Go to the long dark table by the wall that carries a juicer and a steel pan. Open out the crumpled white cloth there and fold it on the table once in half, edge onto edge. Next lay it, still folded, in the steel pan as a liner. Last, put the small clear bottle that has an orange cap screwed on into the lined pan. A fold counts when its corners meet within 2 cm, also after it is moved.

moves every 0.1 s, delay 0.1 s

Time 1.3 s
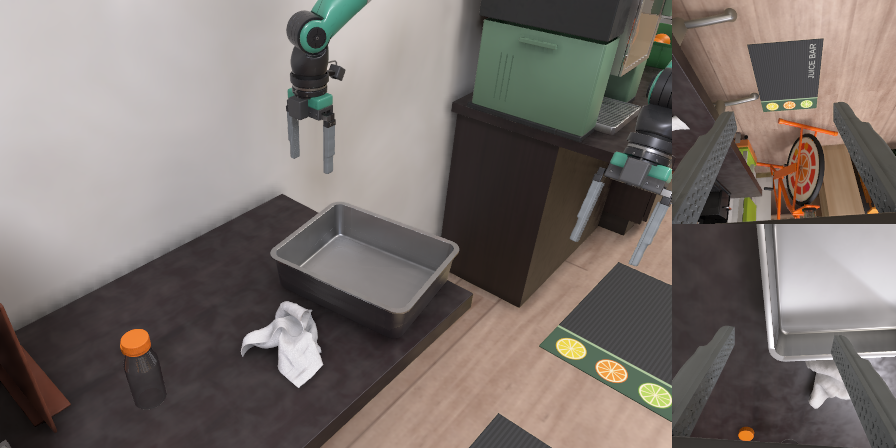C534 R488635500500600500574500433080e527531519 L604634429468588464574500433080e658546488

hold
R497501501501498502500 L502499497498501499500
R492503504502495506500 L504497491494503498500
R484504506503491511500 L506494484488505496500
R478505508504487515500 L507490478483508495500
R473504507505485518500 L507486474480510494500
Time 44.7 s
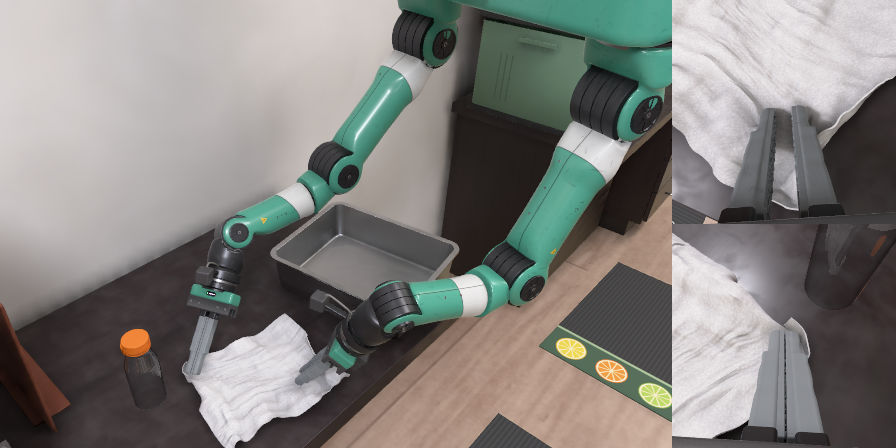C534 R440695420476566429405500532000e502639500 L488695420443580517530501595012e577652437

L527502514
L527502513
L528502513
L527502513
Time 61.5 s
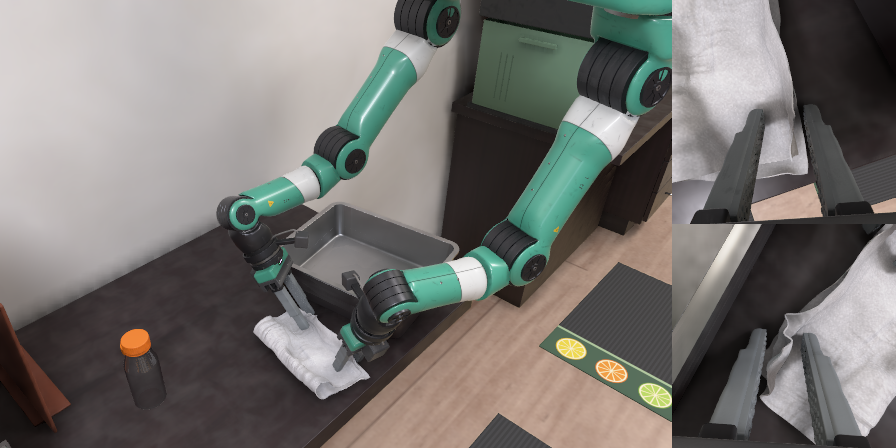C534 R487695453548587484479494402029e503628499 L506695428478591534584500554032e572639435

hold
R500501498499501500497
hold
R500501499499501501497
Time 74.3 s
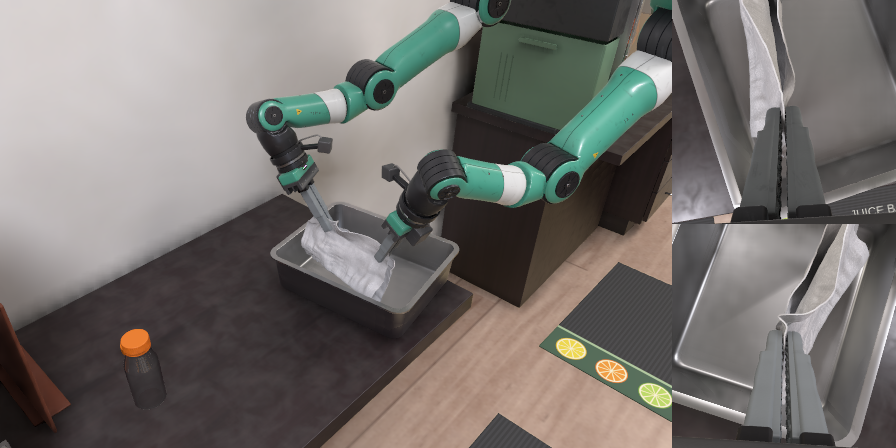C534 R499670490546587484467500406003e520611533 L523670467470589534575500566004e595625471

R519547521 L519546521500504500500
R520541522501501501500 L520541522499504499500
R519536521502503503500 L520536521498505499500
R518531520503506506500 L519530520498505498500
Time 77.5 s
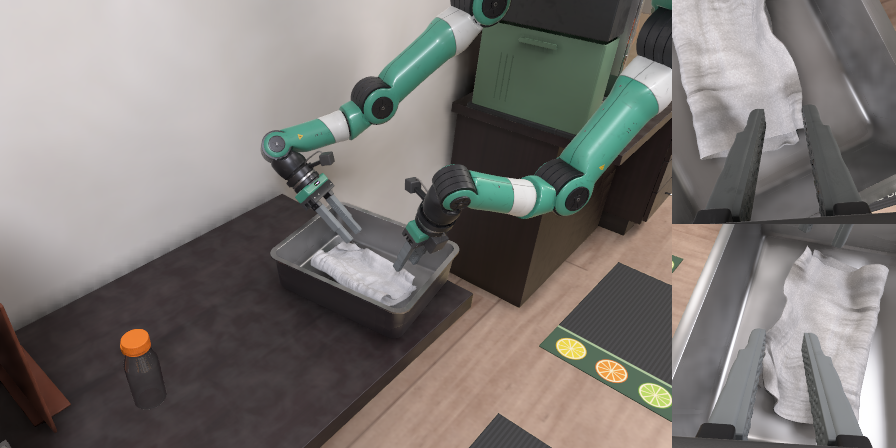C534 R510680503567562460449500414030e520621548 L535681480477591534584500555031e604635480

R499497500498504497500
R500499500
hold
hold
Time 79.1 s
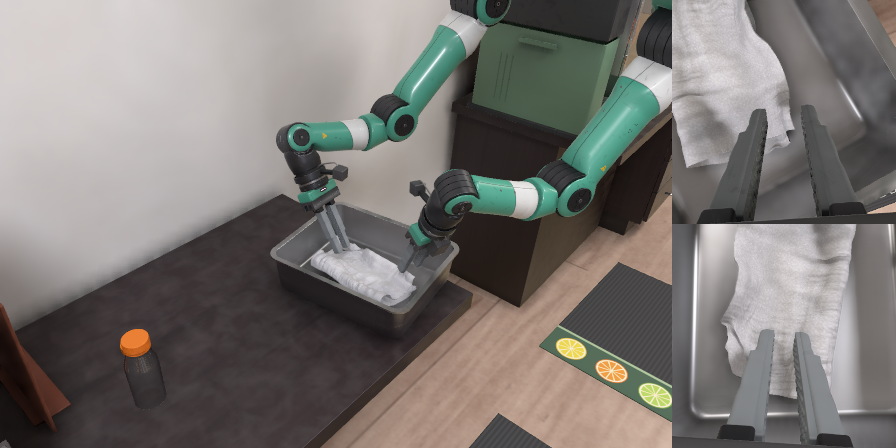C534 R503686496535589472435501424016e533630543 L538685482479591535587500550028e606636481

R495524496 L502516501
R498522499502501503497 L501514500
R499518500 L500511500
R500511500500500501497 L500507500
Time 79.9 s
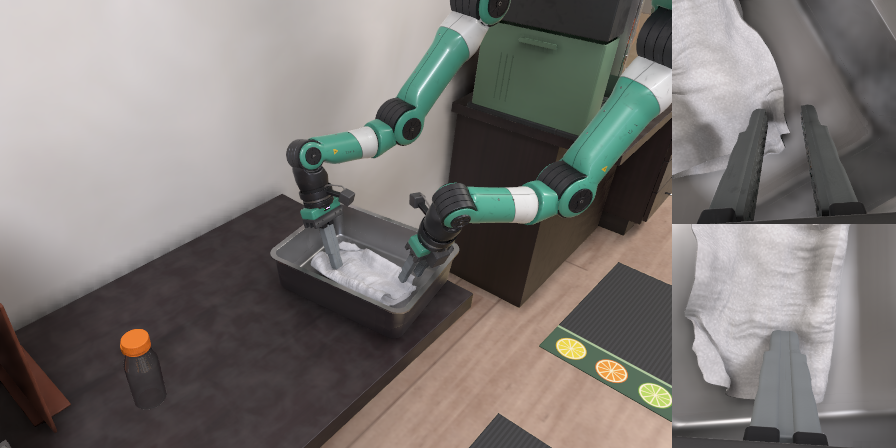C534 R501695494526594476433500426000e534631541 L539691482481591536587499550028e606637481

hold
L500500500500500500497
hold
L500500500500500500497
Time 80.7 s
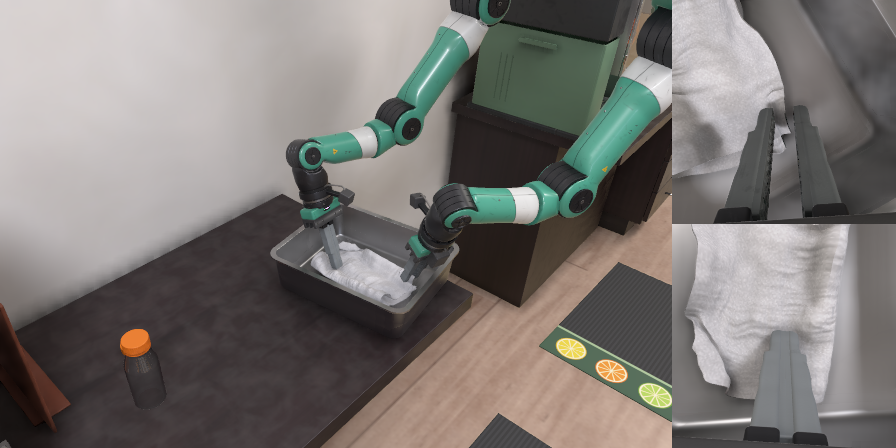C534 R501695494527593476433500426000e534631541 L538691482480591536587500550015e607637481

hold
L501500501500500500497
hold
L500500501500500500497
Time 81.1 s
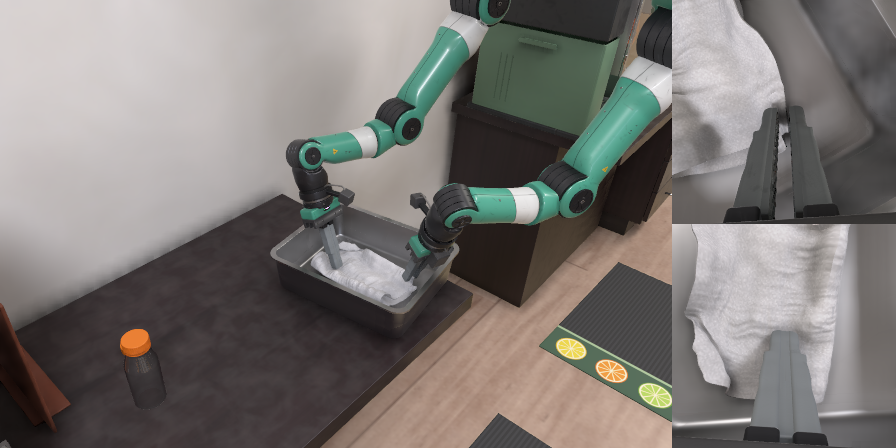C534 R501695494527593476433500426000e534631541 L539691482480591536587500550009e607637481

L500500500
L500500500500500500497
hold
hold
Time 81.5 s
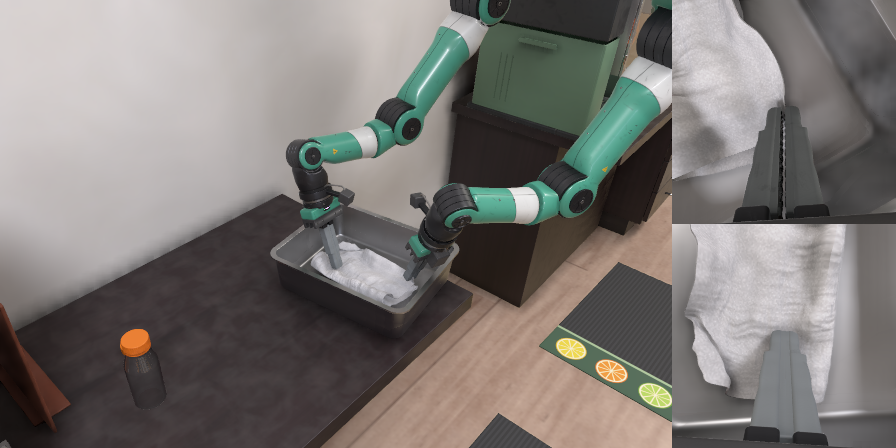C534 R501695494527593476433500426000e534631541 L539691482480591536587500550002e607637481

L500500500500500500507
L500500498
L500500495
L499500491
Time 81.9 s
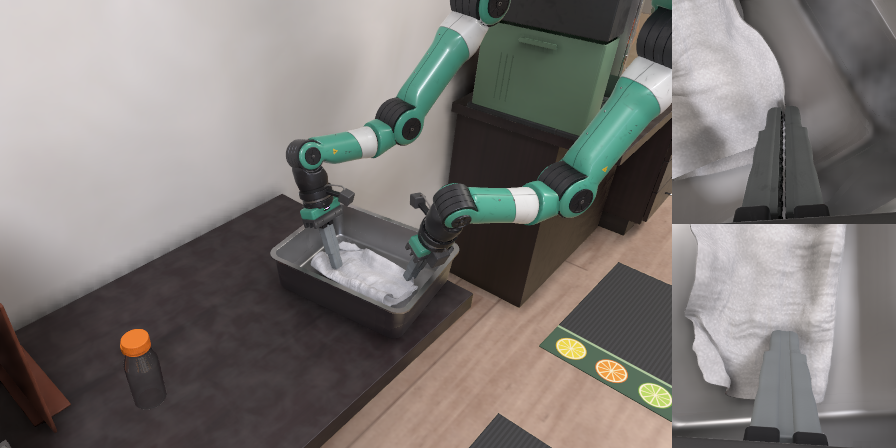C534 R501695494527593476433500426000e534631541 L538691482480591536587500550002e607637481

L499501488
L498501488
R501501500 L499501490
R501496500 L499500493
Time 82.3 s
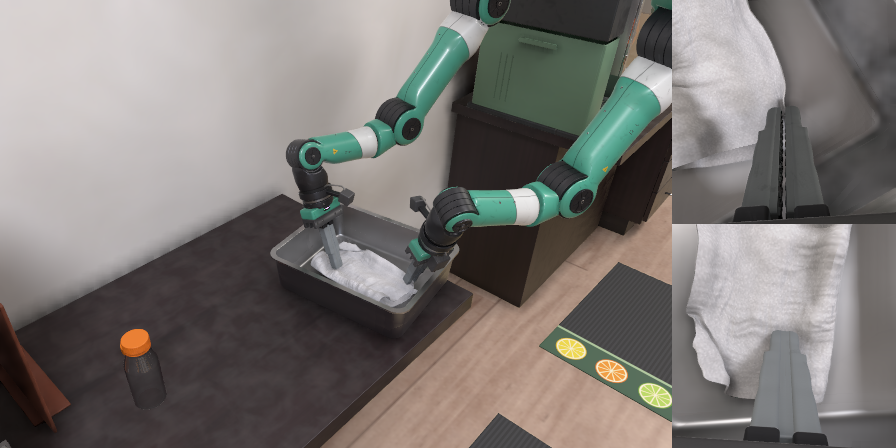C534 R501695494527593476433500426000e534631541 L538691479480591536587500549002e605636479

R501490501500501500500 L500500496500500499510
R502483503499505499500 L500499498500500499506
R502478506498510499500 L500498499500500500515
R504478509498516498500 L500497500
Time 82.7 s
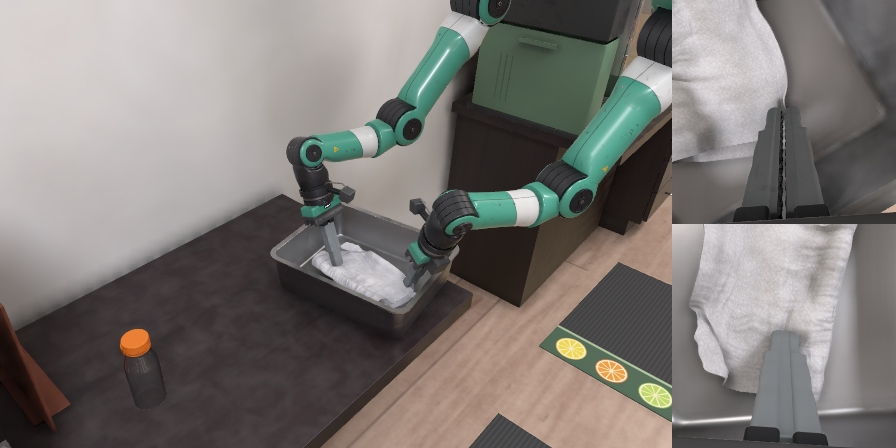C534 R502691495526593475431500427000e535632543 L538691477480591536587499549009e605635478

R506480513497520497514 L500495500500500500511
R508485517496523496500 L500488500
R510488521495524496524 L500481500500500500505
R511492522495521496500 L500477500
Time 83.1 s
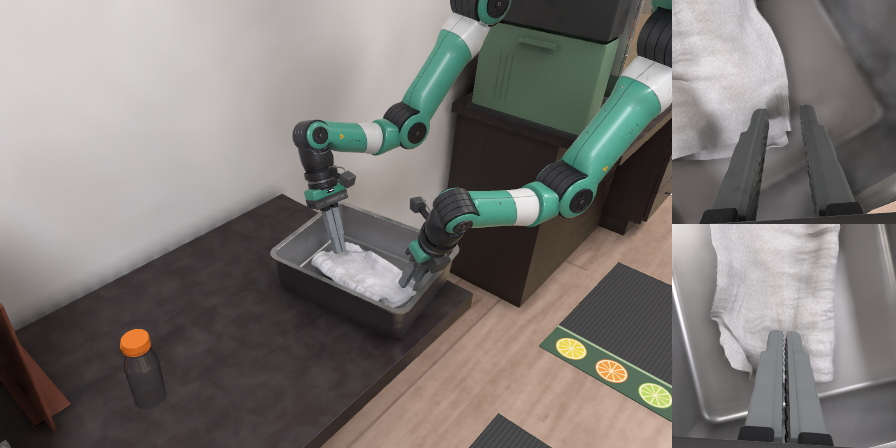C534 R503685499523592467418500443016e541638549 L538689477480591536587499549030e605635478

R511495519495517497500 L500477500
R508497513497511498500 L500484500
R504499507
hold
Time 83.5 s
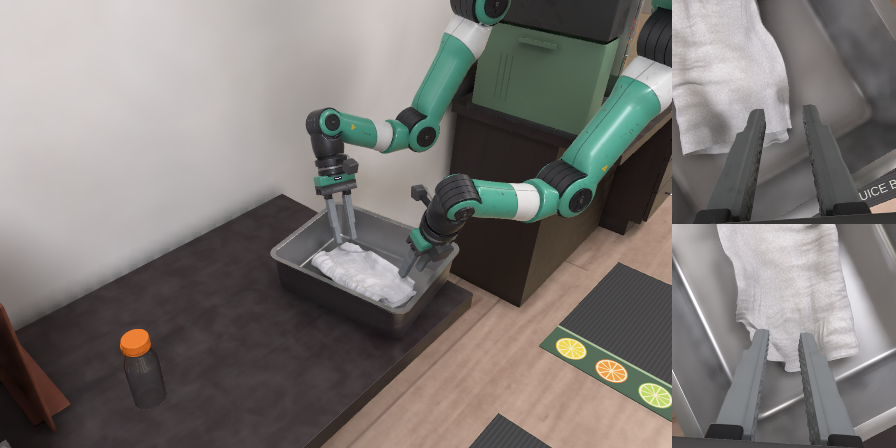C534 R506684504518589459409500459024e547642555 L538683477480591536587500550031e604635478

hold
hold
R500501501501499500497 L499501499500500500497
R500501502501498501500 L498502498
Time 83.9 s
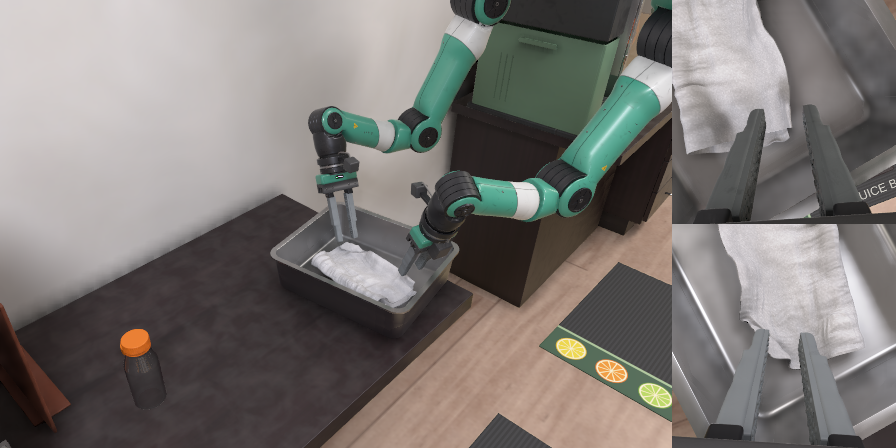C534 R507684505518589459408500460024e547642555 L538682477480591536587500549031e604635478

R500502504502497501500 L497504495
R500503505503497502497 L496506494500500500497
R500504505503497501500 L496506494
R499504504503497501497 L496506495499500500497
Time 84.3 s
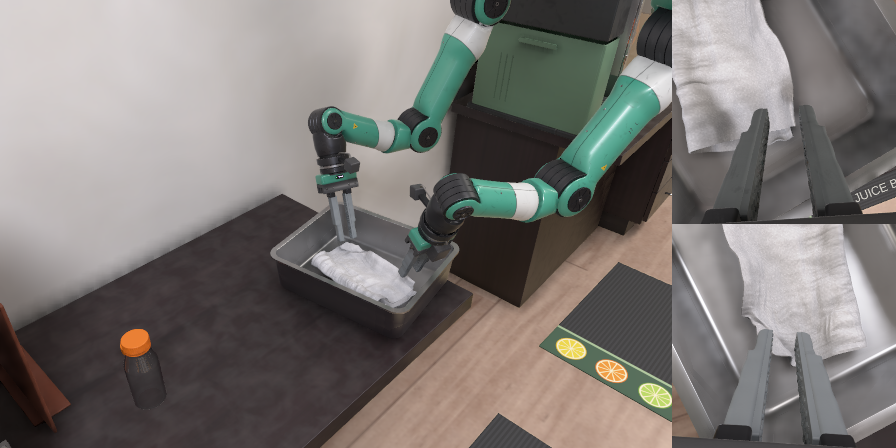C534 R507684506518590461410500457018e547642555 L537683476480591536587499549025e603634477

R500506502503495501500 L497507497
R500509501503493501497 L499510498498500500497
R501515501503490502500 L500516499497500499500
R501519500503488502497 L500521500496500498497
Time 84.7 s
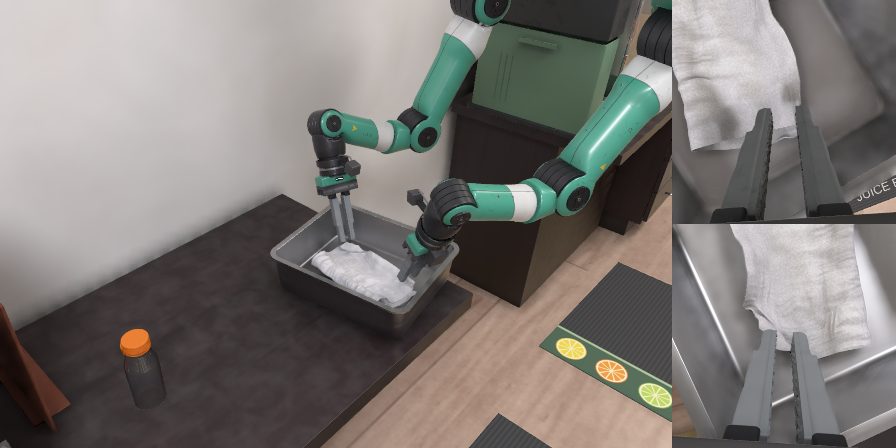C534 R507686507519592465412500452012e546641554 L536686475480592535587500549019e603634477

R501521501503489502500 L500523500
R500521501503491502497 L500522500497500498497
R500517500 L500518500
R500513500501497501509 L500513500
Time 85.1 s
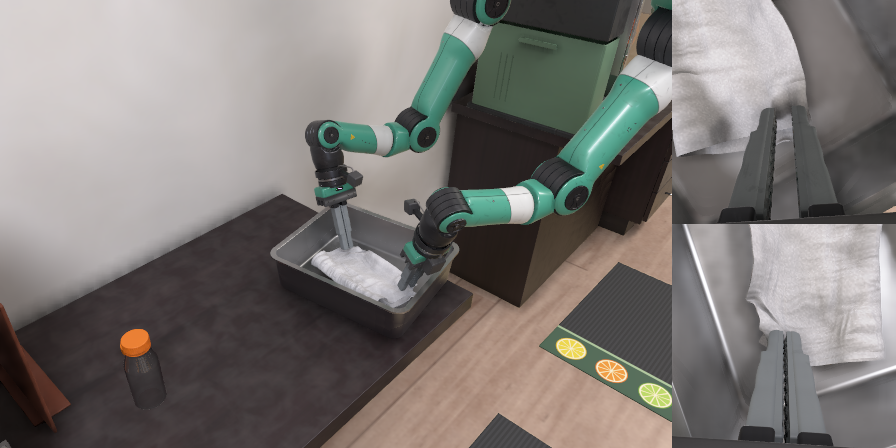C534 R507693507521593470418500443000e546641552 L536693475482593532587500549013e602633478

R500508500 L500508500500500500497
hold
hold
R502504500500501500510 L501503500500500500512
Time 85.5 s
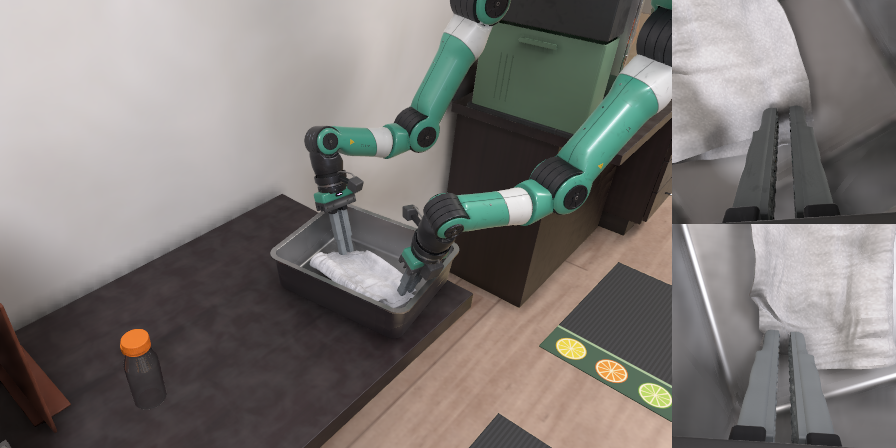C534 R506694507521593471419500441008e546641552 L536694475482593532587500549009e602633478

hold
hold
hold
R502504501501500499509 L503503501500500499511
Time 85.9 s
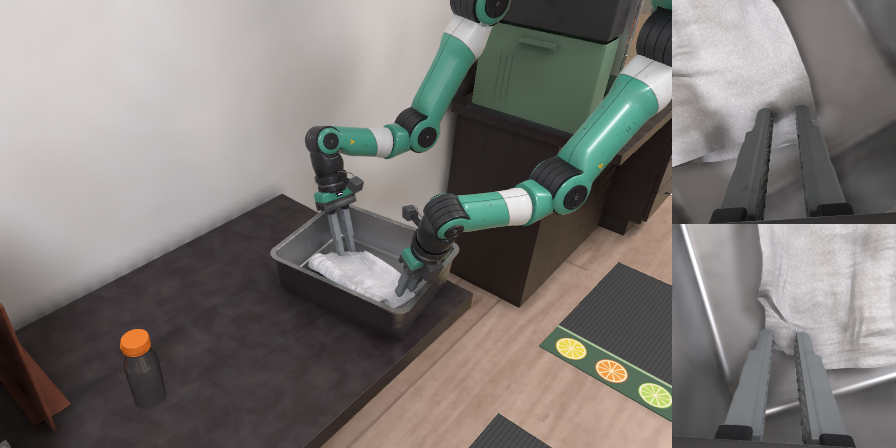C534 R506694507520593470419499442018e546641553 L535694475482593531587500549021e602633478

hold
hold
hold
hold
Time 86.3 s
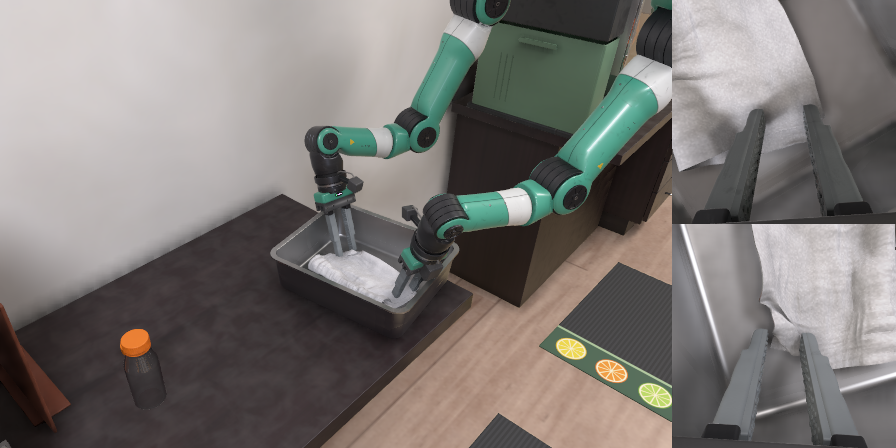C534 R506694507521593471419500442026e546641552 L535694475482593531587500549031e602633478

R502500501 L503499501
R503495501500501500505 L503494501500500500504
R504488501500506500500 L505485502501499500500
R506481501500511500511 L505477503502498501507
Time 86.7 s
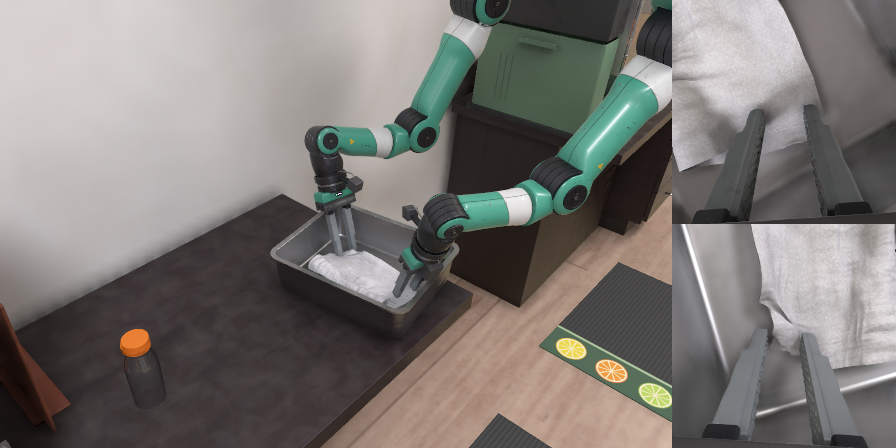C534 R507694507521593471419500442027e546641553 L536694475482593531587500549033e602634478

R506477501500516499500 L506473504502497502500
R507477501500518499500 L507473504503496502500
R507481501500517499500 L507477504503497502500
R505485501500514500500 L506482503503497501500
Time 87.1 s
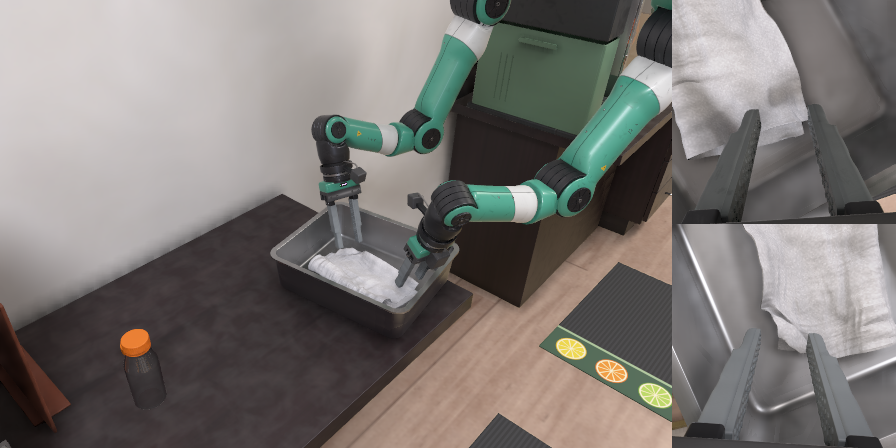C534 R509687507516593468410500455038e550643554 L538686476480592533585500552039e605636478

R504491500 L504488502
R502495500500505500503
hold
hold
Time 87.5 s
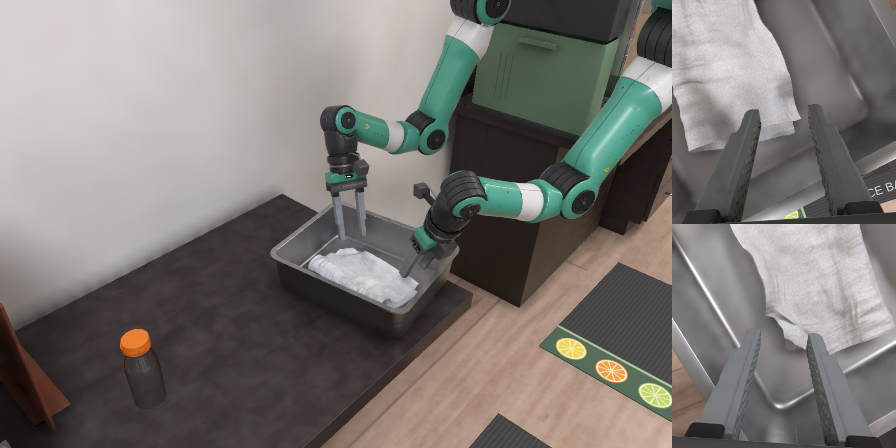C534 R510684507513593466406500465041e551643555 L539682477478591534584500554039e606636478

hold
hold
hold
hold
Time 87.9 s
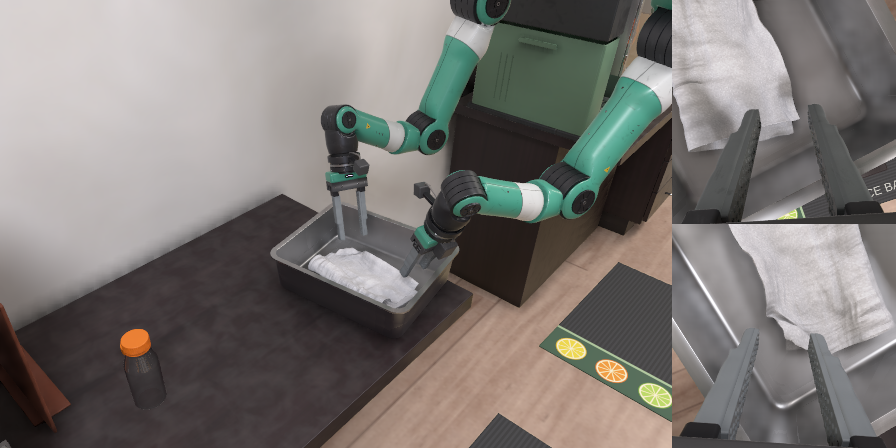C534 R510684507513593466406500465041e551643555 L539682477478591534584500554039e606636478

hold
hold
R499500500
hold
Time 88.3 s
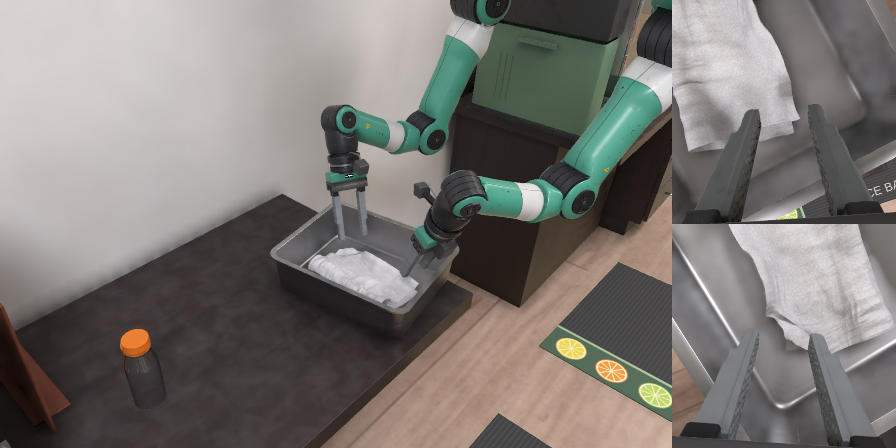C534 R510684507513593466406500465041e551643555 L539682477478591534584500554039e606636478

hold
hold
R500497501498503500500 L500500499500499500500
R500492502495506499504 L499501498500498500500
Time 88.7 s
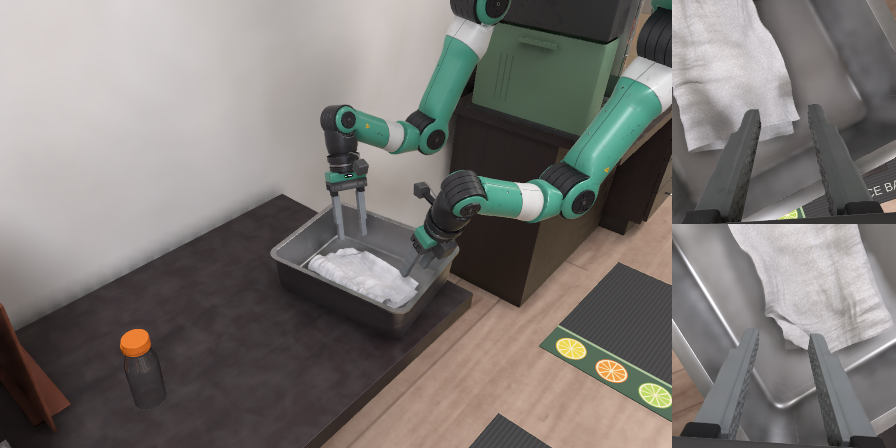C534 R510684507513593466406500465041e551643555 L539682477478591534584500554039e606636478

R500485504492512498500 L498501496500496500500
R500479506489516498506 L498501495500495500500
R499476507487519498500 L498501494500494500500
R499475508485519497500 L498501494500494500500
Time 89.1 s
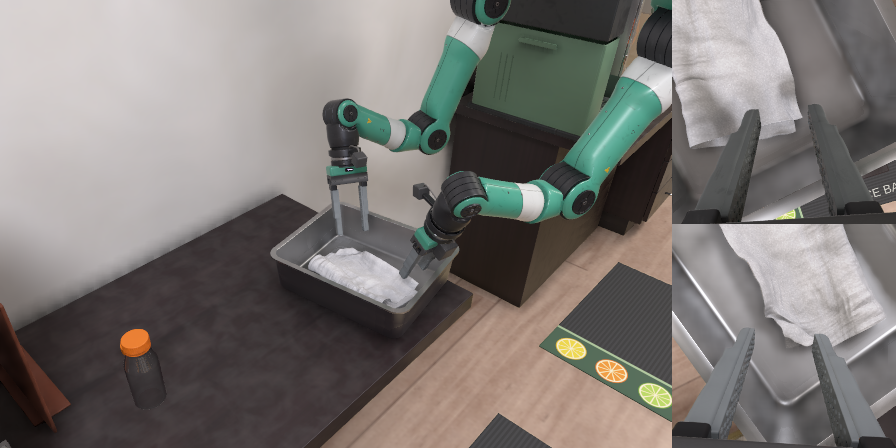C534 R509679508509590457403499477047e554645559 L539682475477591534582500557039e606636478

R498476512484519497500 L498502493500494500500
R498477516482517498500 L497502493500495501500
R497482523480515499500 L497502492500495501500
R497486530478512499503 L497502492500495500500
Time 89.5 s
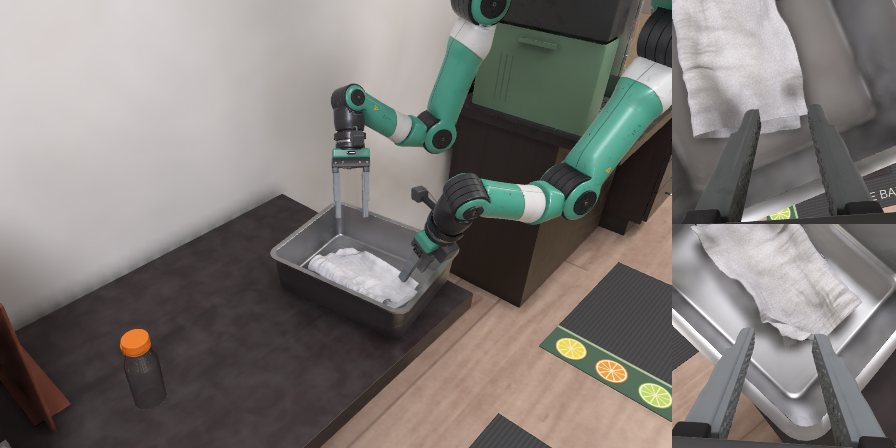C534 R509672512501581441400499497047e560647564 L538683473475591532579500562039e607636478

R497489535477509500500 L497502491499496500500
R496490537477508501500 L497501491499496500500
R496492533480506501500 L497501492
R497494527483505501500 L498501494500498500500
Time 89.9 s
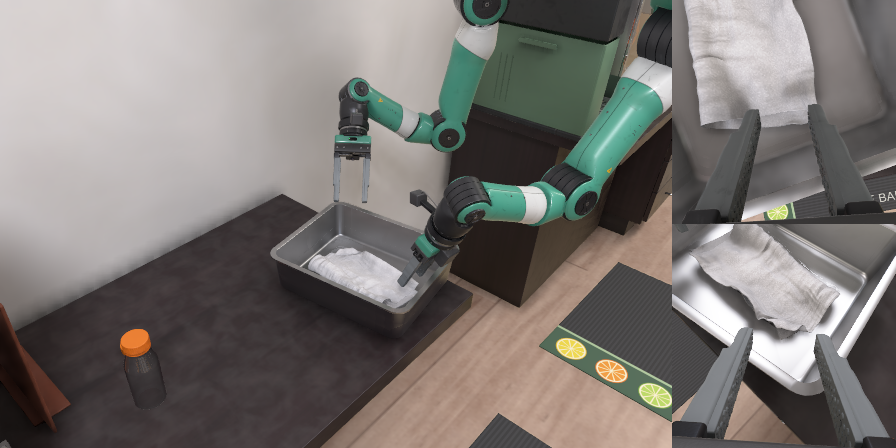C534 R508668523494564424400500507050e567648568 L537683471473591531576500565039e606636477

R498496517
L499501498500499500500
hold
hold
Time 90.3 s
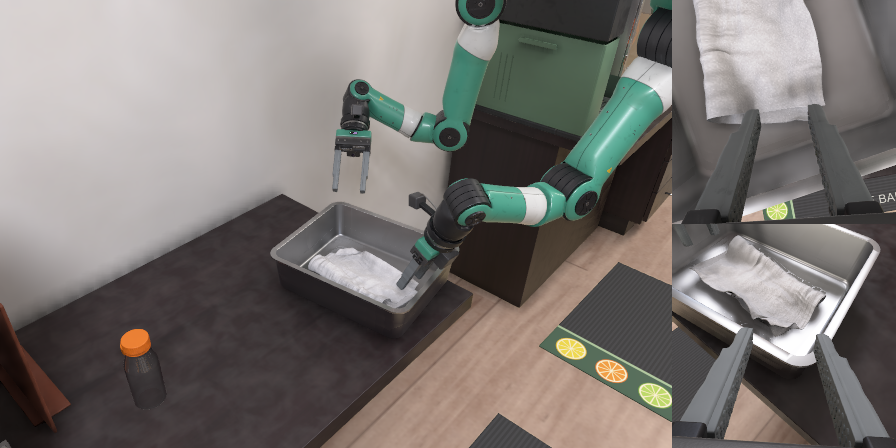C534 R507667528491555417401500511050e569648569 L537683470473591530575500566039e606636476

R500500501500500500500 L500500500
hold
hold
R499502493503497500497 L500499501
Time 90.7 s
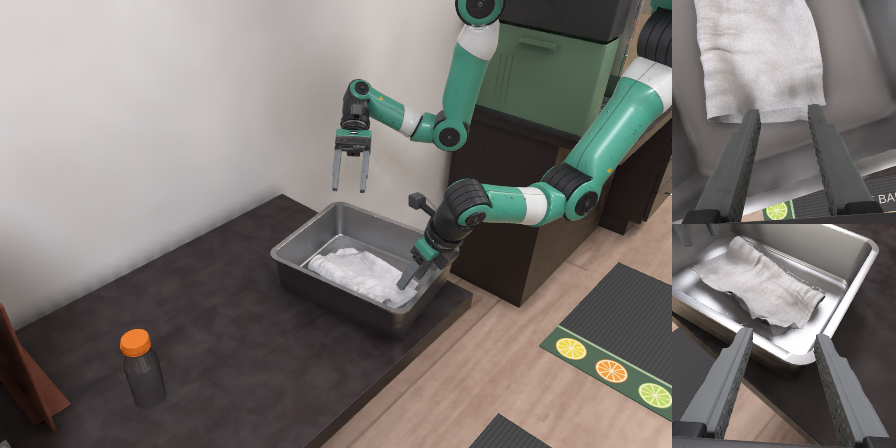C534 R507667528491555417401500511050e569648569 L537683470473591530575500567039e606636476

R499504484506494500500 L500499503500500500497
R497506472511489500500 L500499505
R497507464515485501497 L500499506500500500497
R496508461517483501500 L501499507
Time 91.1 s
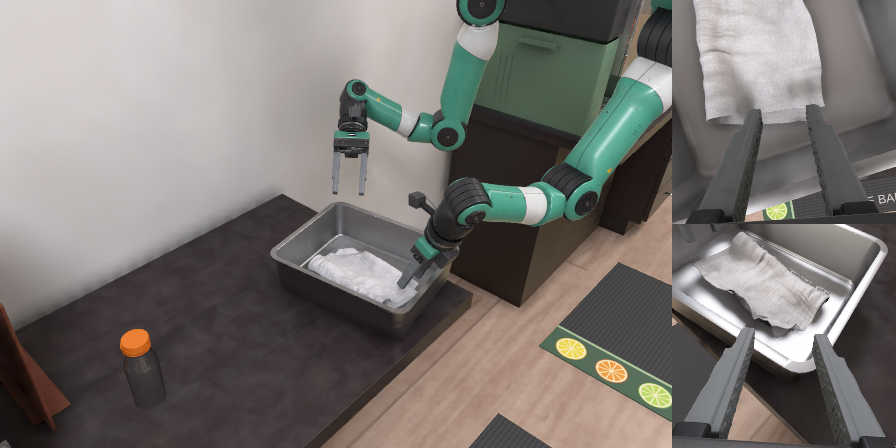C534 R507668523497560420400500504044e564648568 L537683470473591530575500567033e606636477

R496509461517481502497 L501499507501500500497
R497512467516480503500 L501500507
R498515473515479504497 L501501507
R498518480514478505500 L501502507
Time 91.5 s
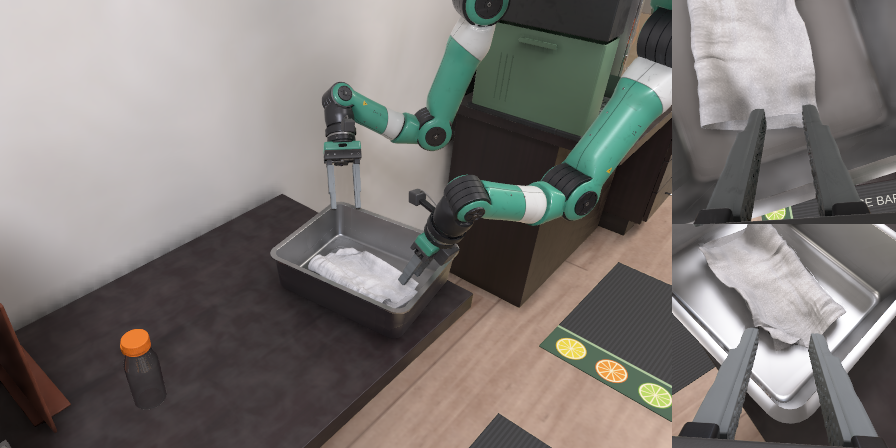C534 R506671513509572431401499486041e555646565 L537683472473591530574500567030e607636478

R498520485513477505497 L501503507500500500497
R498520488512477505500 L501503506
R498520489512477506497 L501503506
R498520490512477506500 L501504506
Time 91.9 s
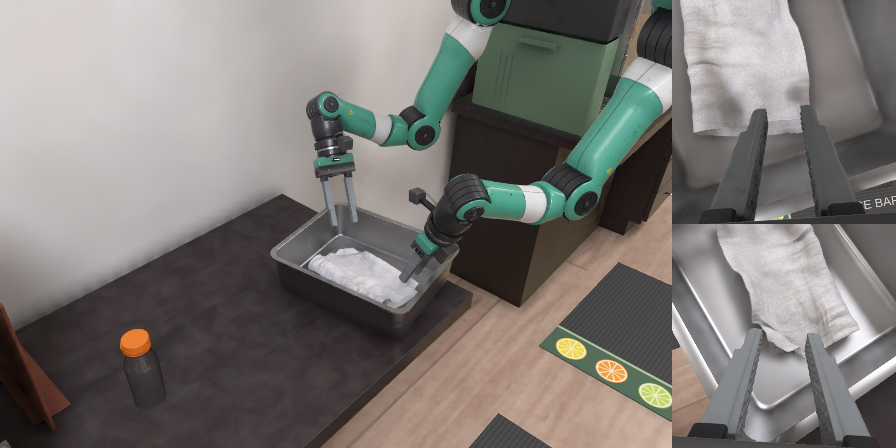C534 R505677507520582446407498463035e546642559 L537684474473591531574500567027e608637479

R498521490512477506497 L501504506
R498521491511477506500 L501506505499500500500
R498521493510477506497 L501508504497500500497
R499521495508478506500 L501513503495500500500
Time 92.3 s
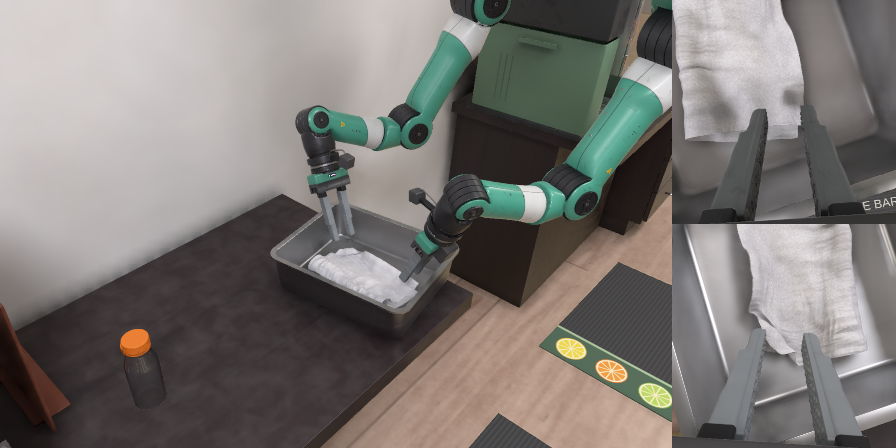C534 R504683504526589463419499441029e541638552 L537685476473591530575500567027e608638480

R500521498506480505497 L501517502493500500500
R500521499504485504500 L500520501
R500521500502492502497 L500521500
R500519500 L500519500
